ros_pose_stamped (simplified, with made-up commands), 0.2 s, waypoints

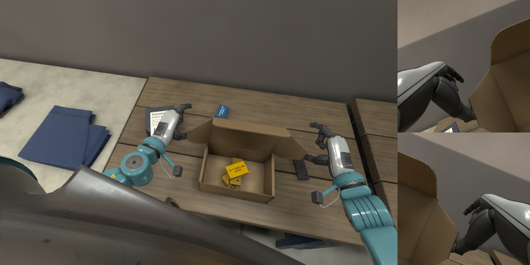R 486 -157 210, 58 50 -64, 71 6 70, 51, tips 10 2 124, 15 92 125, 7 44 74. L 412 201 210, 73 -23 -64, -68 -23 -69, 51, tips 11 -2 124, 15 -92 126, 6 -44 74. Base. Head 23 57. Camera 87 27 710, 50 21 -84, 39 -92 0
right_pose: {position: {x: 0.4859, y: -0.1570, z: 0.2103}, orientation: {x: 0.545, y: 0.723, z: 0.416, w: 0.088}}
right_gripper: {position: 0.0508}
right_thumb: {thumb_x: 0.0105, thumb_y: 0.0018, thumb_z: 0.1237}
right_index: {index_x: 0.0148, index_y: 0.0916, index_z: 0.1252}
right_middle: {middle_x: 0.0066, middle_y: 0.0436, middle_z: 0.0740}
left_pose: {position: {x: 0.4124, y: 0.2006, z: 0.2097}, orientation: {x: -0.682, y: 0.597, z: -0.388, w: 0.170}}
left_gripper: {position: 0.0508}
left_thumb: {thumb_x: 0.0106, thumb_y: -0.0019, thumb_z: 0.1239}
left_index: {index_x: 0.0150, index_y: -0.0916, index_z: 0.1255}
left_middle: {middle_x: 0.0062, middle_y: -0.0437, middle_z: 0.0740}
base: {forward: 0.0000, left: 0.0000, turn_left: 0.000}
head: {pan: 0.399, tilt: 0.998}

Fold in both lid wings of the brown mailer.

right_pose: {position: {x: 0.4609, y: -0.1365, z: 0.2132}, orientation: {x: 0.535, y: 0.731, z: 0.421, w: 0.037}}
right_gripper: {position: 0.0507}
right_thumb: {thumb_x: 0.0201, thumb_y: 0.0013, thumb_z: 0.1247}
right_middle: {middle_x: 0.0066, middle_y: 0.0435, middle_z: 0.0733}
left_pose: {position: {x: 0.3974, y: 0.1716, z: 0.2121}, orientation: {x: -0.673, y: 0.608, z: -0.403, w: 0.121}}
left_gripper: {position: 0.0506}
left_thumb: {thumb_x: 0.0202, thumb_y: -0.0011, thumb_z: 0.1247}
left_index: {index_x: 0.0150, index_y: -0.0923, index_z: 0.1252}
left_middle: {middle_x: 0.0062, middle_y: -0.0437, middle_z: 0.0738}
base: {forward: 0.0002, left: -0.0005, turn_left: 0.000}
head: {pan: 0.394, tilt: 0.998}
